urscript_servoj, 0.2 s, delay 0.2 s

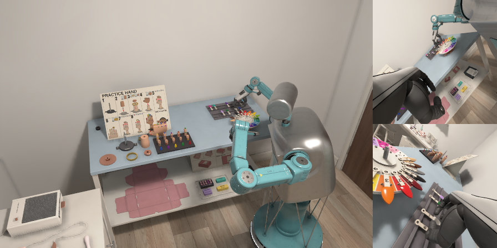R joints -25 48 79 109 90 -93 -34, 312 -577 36, 0 0 -100, 97 24 0, 8, tips 17 31 106, 18 64 108, 6 43 74. L joints 115 30 -69 124 97 -72 19, 401 -2 165, 1 0 -100, -20 98 -1, 8, tips 18 -31 106, 18 -63 108, 7 -44 74. Torso joints 131. Base. Camera 578 1288 1221, 5 -81 -58, -100 -5 -2
servoj([-0.4280, 0.8423, 1.3724, 1.8940, 1.5654, -1.6227, -0.5855]) # right
rq_move(235) # right
set_thumb([0.017, 0.031, 0.106]) # right
set_index([0.018, 0.064, 0.108]) # right
set_middle([0.006, 0.043, 0.074]) # right
servoj([2.0036, 0.5281, -1.1971, 2.1563, 1.6975, -1.2490, 0.3270]) # left
rq_move(234) # left
set_thumb([0.018, -0.031, 0.106]) # left
set_index([0.018, -0.063, 0.108]) # left
set_middle([0.007, -0.044, 0.074]) # left
set_torso([0.131])
set_base([0.000, 0.000, 0.0000])

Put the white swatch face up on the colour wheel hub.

servoj([-0.4269, 0.8333, 1.3622, 1.8952, 1.5586, -1.6135, -0.5949]) # right
rq_move(234) # right
set_index([0.018, 0.063, 0.108]) # right
rq_move(235) # left
set_thumb([0.018, -0.030, 0.107]) # left
set_base([0.000, 0.000, -0.0002])
